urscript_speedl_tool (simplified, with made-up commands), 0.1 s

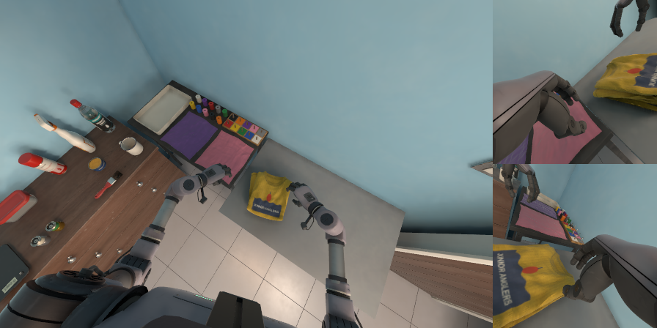R 221 798 148, -17 96 22, -37 -27 89, 42, tips 15 18 124, 23 76 125, 5 75 125, -13 75 122, -34 76 110. L -110 798 231, 24 96 12, -74 26 -62, 41, tips 15 -19 124, 23 -75 125, 5 -75 125, -13 -76 122, -34 -76 109. Base. Camera 991, 0 93 36, 100 0 0

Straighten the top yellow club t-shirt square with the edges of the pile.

right: speedl(in_tool([0.000, 0.000, 0.000, 0.00, 0.00, 0.00]), a=5)
right: rq_move(143)
right: set_thumb([0.000, 0.000, 0.000])
right: set_index([0.000, 0.000, 0.000])
right: set_middle([0.000, 0.000, 0.000])
right: set_ring([0.000, 0.000, 0.000])
right: set_little([0.000, 0.000, 0.000])
left: speedl(in_tool([0.000, 0.000, 0.000, 0.00, 0.00, 0.00]), a=5)
left: rq_move(146)
left: set_thumb([0.000, 0.000, 0.000])
left: set_index([0.000, 0.000, 0.000])
left: set_middle([0.000, 0.000, 0.000])
left: set_ring([0.000, 0.000, 0.000])
left: set_little([0.000, 0.000, 0.000])
set_base([0.140, 0.095, 0.05])
